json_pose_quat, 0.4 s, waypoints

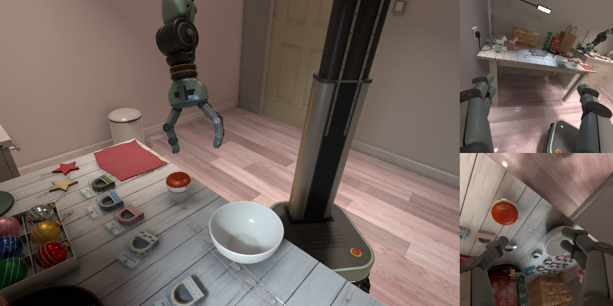R 314 -578 161, 35 15 -93, 20 95 23, 83, tips 0 -54 146, 12 47 147, -12 47 147. L 503 354 264, 33 -91 -25, -89 -38 23, 126, tips 0 75 145, 12 -74 147, -12 -74 147. Camera 879 -594 466, -85 14 -50, 14 99 4
{"right": {"position": [0.314, -0.578, 0.161], "rotation": [0.167, 0.119, 0.974, 0.098], "gripper": 0.083, "thumb": [0.000, -0.054, 0.146], "index": [0.012, 0.047, 0.147], "middle": [-0.012, 0.047, 0.147]}, "left": {"position": [0.503, 0.354, 0.264], "rotation": [0.409, 0.696, -0.375, 0.457], "gripper": 0.126, "thumb": [0.000, 0.075, 0.145], "index": [0.012, -0.074, 0.147], "middle": [-0.012, -0.074, 0.147]}}

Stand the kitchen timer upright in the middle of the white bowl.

{"right": {"position": [0.290, -0.594, 0.137], "rotation": [0.269, 0.241, 0.933, 0.010], "gripper": 0.079, "thumb": [0.000, -0.049, 0.146], "index": [0.012, 0.048, 0.147], "middle": [-0.012, 0.048, 0.147]}, "left": {"rotation": [0.409, 0.695, -0.375, 0.457]}}
